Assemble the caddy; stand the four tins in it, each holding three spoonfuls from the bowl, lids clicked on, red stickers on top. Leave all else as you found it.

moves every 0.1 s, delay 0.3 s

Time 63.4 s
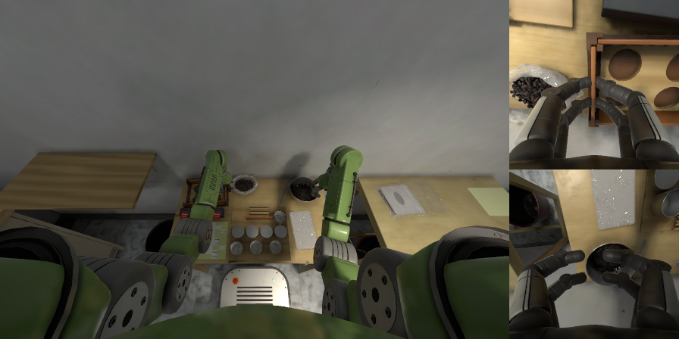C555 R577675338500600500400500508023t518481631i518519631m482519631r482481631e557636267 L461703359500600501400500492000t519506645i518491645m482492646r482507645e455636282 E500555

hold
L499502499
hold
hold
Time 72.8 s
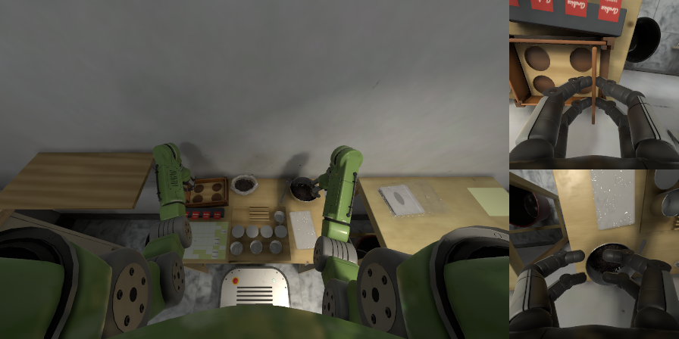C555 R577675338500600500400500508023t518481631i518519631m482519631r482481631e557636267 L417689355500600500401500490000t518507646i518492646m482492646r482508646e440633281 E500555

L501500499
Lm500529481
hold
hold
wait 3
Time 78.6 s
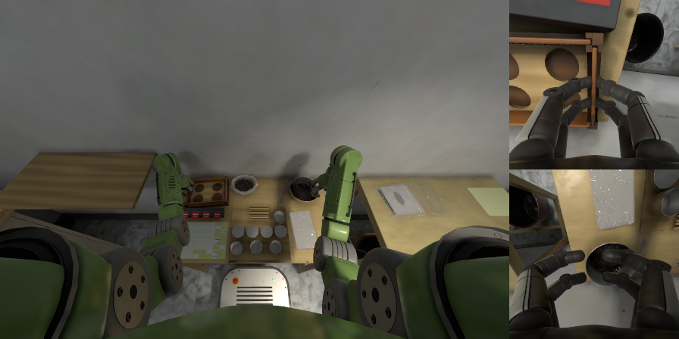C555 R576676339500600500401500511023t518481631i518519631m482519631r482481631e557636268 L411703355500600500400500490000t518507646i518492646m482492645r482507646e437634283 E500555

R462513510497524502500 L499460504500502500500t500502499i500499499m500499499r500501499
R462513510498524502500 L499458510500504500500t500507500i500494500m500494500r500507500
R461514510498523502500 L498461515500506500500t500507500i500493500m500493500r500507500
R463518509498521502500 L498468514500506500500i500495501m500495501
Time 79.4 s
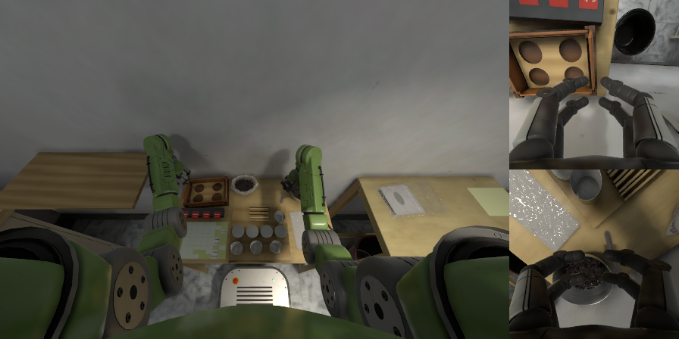C555 R546687347495600493424501565023t518481631i518519631m482519631r482481631e550640275 L410681360500600501400500498017t518517646i518483646m482483646r482516646e436628288 E500555

R493521498
R497511499
hold
R501501499
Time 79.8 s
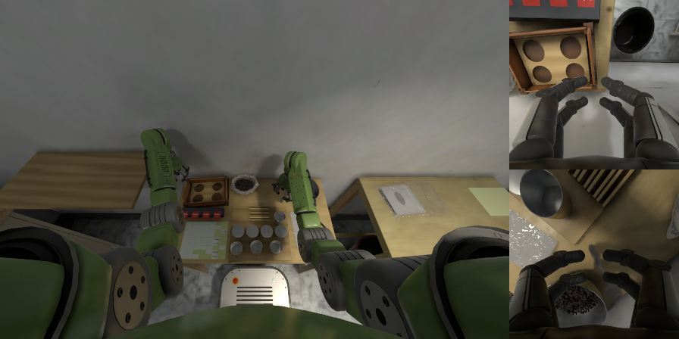C555 R537699348493599491432502574023t518481631i518519631m482519631r482481631e548641276 L410677362500600500400500501018t518517646i518483646m482483647r482517646e435624289 E500555

hold
hold
hold
hold
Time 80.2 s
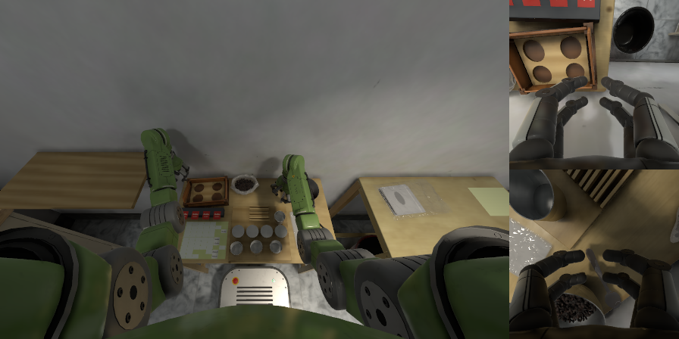C555 R536702348493599492432501573023t518481631i518519631m482519631r482481631e548641276 L410677362500600500400500501019t518517646i518483646m482483647r482517646e435624289 E500555

hold
R500499499
R500500499
R500508499501501500500
R501517499501502500500
R501520498500503500500
R500518499
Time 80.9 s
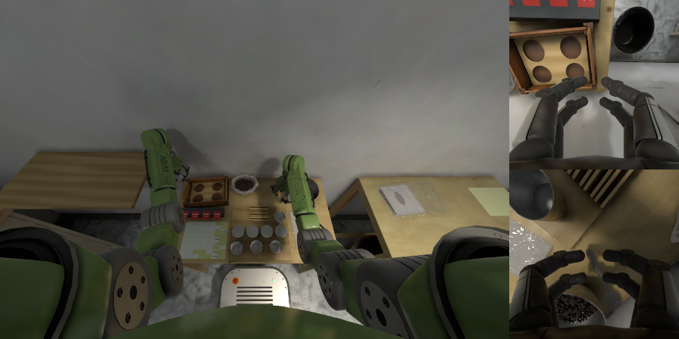C555 R536703348493599493432500573023t518481631i518519631m482519631r482481631e548641276 L410677362500600500400500501019t518517646i518483646m482483647r482517646e435624289 E500555

R499514500
R497511501501500500500
R493506503502499500500
R490502506502497499500
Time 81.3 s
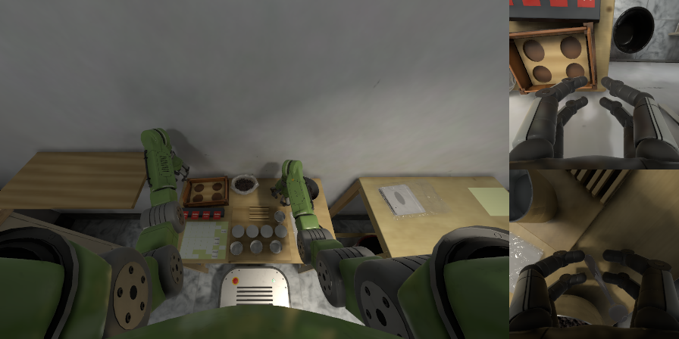C555 R536711348492599493434501576023t518481631i518519631m482519631r482481631e548642276 L410677362500600500400500501019t518517646i518483646m482483647r482517646e435624289 E500555

R488499508502496498500
R489499507502496498500
R491500507503495498500
R494500507504495497500
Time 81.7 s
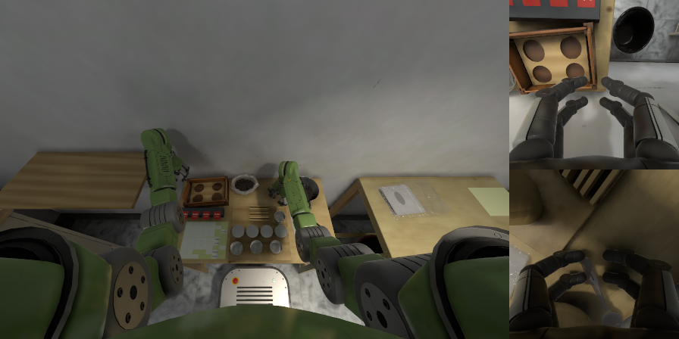C555 R532714351494600495432500573023t518481631i518519631m482519631r482481631e546641278 L410677362500600500400500501019t518517646i518483646m482483647r482517646e435624289 E500555

R499500505505496495500
R506499503507499493500
R508499503508500493500
R508499505508500493500
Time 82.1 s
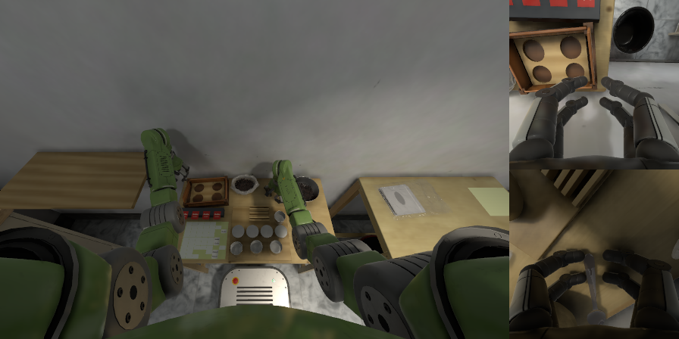C555 R529714354498600498428500569023t518481631i518519631m482519631r482481631e544640279 L410677362500600500400500501019t518517646i518483646m482483647r482517646e435624289 E500555

R505500503505500496500
hold
hold
hold
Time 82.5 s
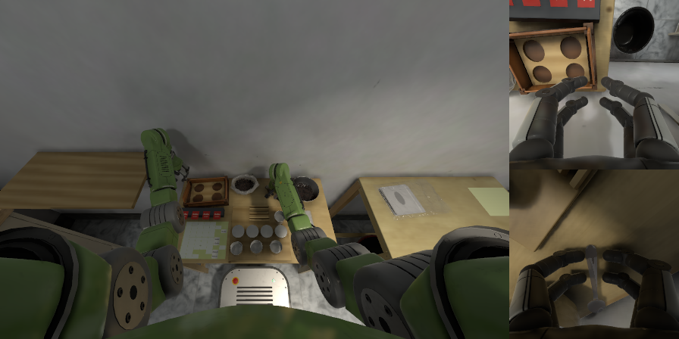C555 R533714356509599509427500569023t518481631i518519631m482519631r482481631e544642276 L410677362500600500400500501019t518517646i518483646m482483647r482517646e435624289 E500555

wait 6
R500500497500498500500
R499500495500496499500t500504500i500497500m500497500r500503500
Rt500506500i500495500m500495500r500505500
R500500497500498500500m500495500r500505500
Rt500503500i500495500m500495500r500505500
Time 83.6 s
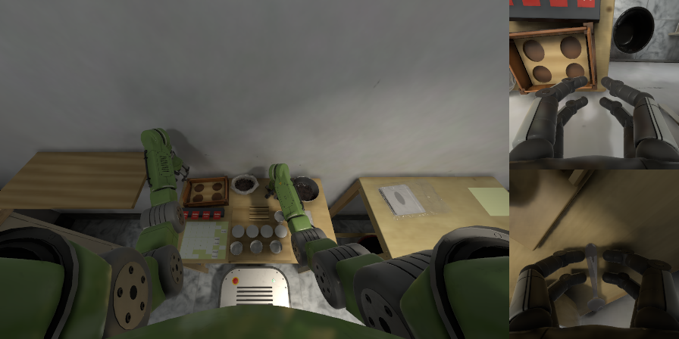C555 R532714356508599509426500568022t518481631i518519631m482519631r482481631e544642275 L410677362500600500400500501019t518517646i518483646m482483647r482517646e435624289 E500555

R501500499t500502500i500495500m500495500r500505500
Rt500502500
Rt500499499i500498499m500498499r500502499
Rt500500499m500499498r500501498
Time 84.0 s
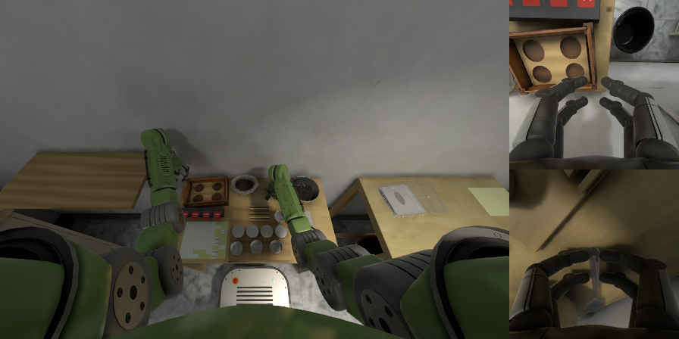C555 R532714355509599509424500565011t518487630i518514630m482513631r482487631e544642274 L410677362500600500400500501019t518517646i518483646m482483647r482517646e435624289 E500555

Ri500498498
Rm500499499r500501499
hold
hold
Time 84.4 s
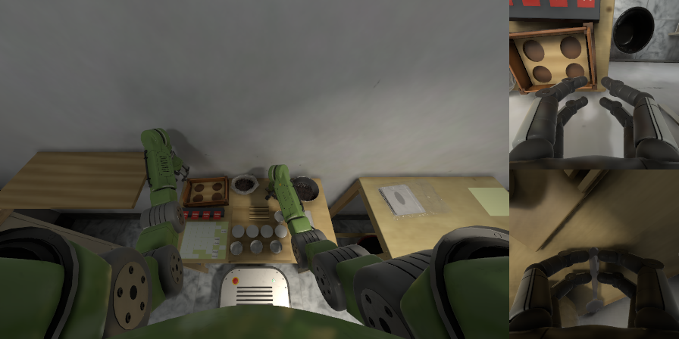C555 R532714355509599509424500565010t518487630i518512630m482511630r482488630e544642274 L410677362500600500400500501019t518517646i518483646m482483647r482517646e435624289 E500555

hold
hold
R502500500
hold
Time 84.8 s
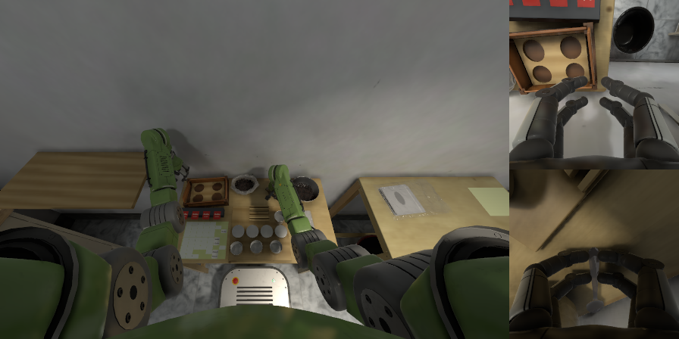C555 R532714355509599509424500565010t518487630i518512630m482512630r482488630e544642274 L410677362500600500400500501019t518517646i518483646m482483647r482517646e435624289 E500555

hold
hold
R500496499
R499493499
R498490500
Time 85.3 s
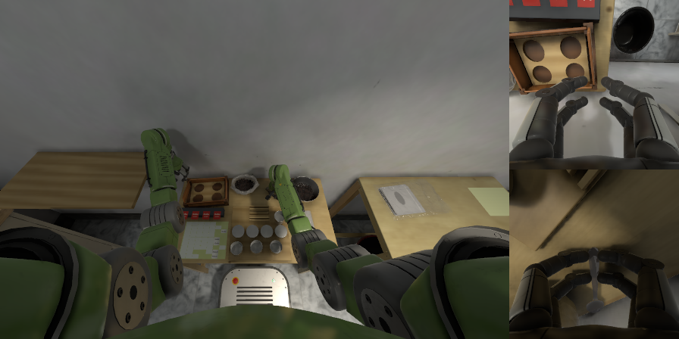C555 R533714355509599510424500565010t518487630i518512630m482512630r482488630e544642274 L410677362500600500400500501019t518517646i518483646m482483647r482517646e435624289 E500555

R498488499i500497499m500497499r500503499
R499483496500497501500t500501500
R501477493498494502500m500498500
R505469490497490502500
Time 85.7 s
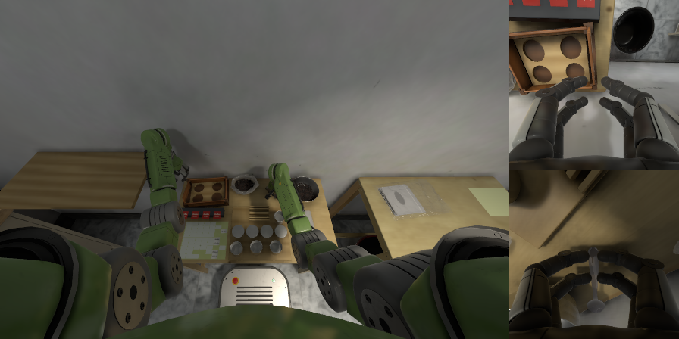C555 R532711355509599510424500565009t518487630i518512630m482511629r482488630e544642274 L410677362500600500400500501019t518517646i518483646m482483647r482517646e435624289 E500555

R509464487496486502500
R523466480494477501500
R538471474493468500500
R552478473492462500500
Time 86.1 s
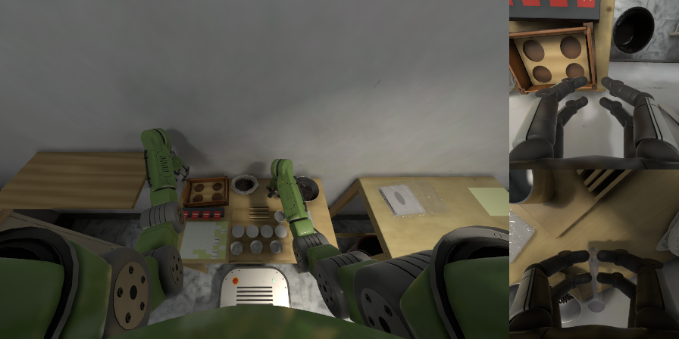C555 R533700352505600508417500556009t518487630i518512630m482511630r482489630e545643272 L410677362500600500400500501019t518517646i518483646m482483647r482517646e435624289 E500555

R560482475491459499500
R564484482490456498500
R566483491489454497500
R563482501488453494500
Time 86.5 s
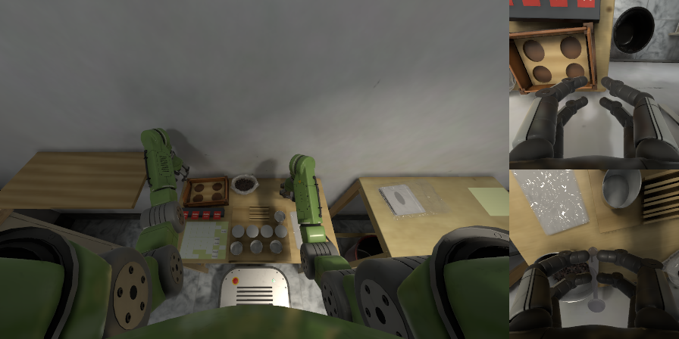C555 R553688341503600499400503505008t518487630i518511630m482511630r482489630e551642266 L410677362500600500400500501019t518517646i518483646m482483647r482517646e435624289 E500555

R558480509487454490500
R548479516486456485500
R538479520486460481500
R526479523487463478500
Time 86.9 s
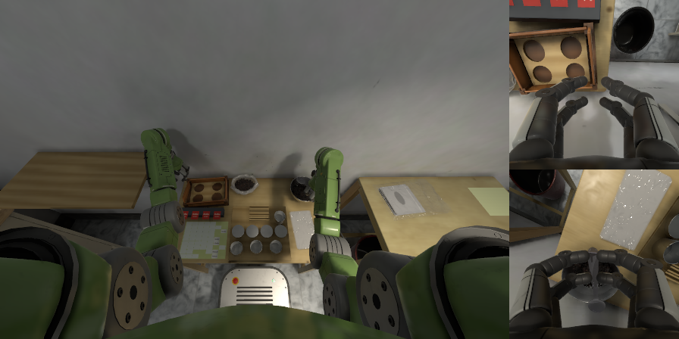C555 R576682340511599490415504448008t518487630i518511630m482510630r482489630e555637270 L410677362500600500400500501019t518517646i518483646m482483647r482517646e435624290 E500555

R517480524489466477500
R509483523490469478500i500499500
R504487521491471479500
R501491516493477484500
